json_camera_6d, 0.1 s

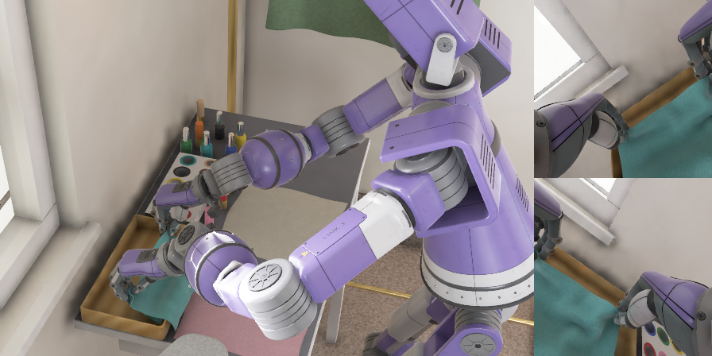R -215 109 1771, -21 73 65, -94 -33 6, 0, tips 16 38 126, 23 51 126, 4 52 126, -13 47 122. L -256 220 1631, -21 73 65, 94 33 -6, 0, tips 15 -49 122, 21 -62 125, 4 -66 125, -12 -61 122. Base. Camera 1281, 4 -78 -63
{"right": {"position": [-0.215, 0.109, 1.771], "rotation": [-0.255, 0.602, -0.757, -0.943, -0.327, 0.058], "gripper": 0.000, "thumb": [0.016, 0.038, 0.126], "index": [0.023, 0.051, 0.126], "middle": [0.004, 0.052, 0.126], "ring": [-0.013, 0.047, 0.122]}, "left": {"position": [-0.256, 0.220, 1.631], "rotation": [0.255, -0.602, 0.756, 0.943, 0.327, -0.058], "gripper": 0.000, "thumb": [0.015, -0.049, 0.122], "index": [0.021, -0.062, 0.125], "middle": [0.004, -0.066, 0.125], "ring": [-0.012, -0.061, 0.122]}, "base": [0.000, 0.000, 0.000]}

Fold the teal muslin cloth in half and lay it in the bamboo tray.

{"right": {"position": [-0.230, 0.114, 1.780], "rotation": [-0.255, 0.605, -0.754, -0.938, -0.344, 0.042], "gripper": 0.000, "thumb": [0.016, 0.059, 0.118], "index": [0.020, 0.039, 0.121], "middle": [0.005, 0.044, 0.122], "ring": [-0.013, 0.048, 0.122]}, "left": {"position": [-0.272, 0.224, 1.641], "rotation": [0.255, -0.602, 0.757, 0.936, 0.350, -0.037], "gripper": 0.000, "thumb": [0.017, -0.057, 0.118], "index": [0.021, -0.054, 0.122], "middle": [0.004, -0.065, 0.124], "ring": [-0.012, -0.062, 0.122]}, "base": [0.000, 0.000, 0.000]}
